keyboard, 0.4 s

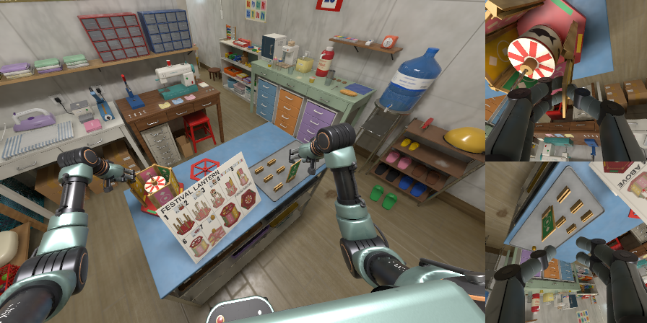R 228 485 467, -8 87 49, -99 -13 8, 26, tips 0 -22 146, 12 21 146, -12 21 147. L -501 594 450, 3 93 37, -97 11 -20, 0, tips 0 7 144, 12 -8 146, -12 -8 146. Base. Camera 803, 0 73 69, 100 0 0

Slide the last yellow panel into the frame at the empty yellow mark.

L> f36 w1
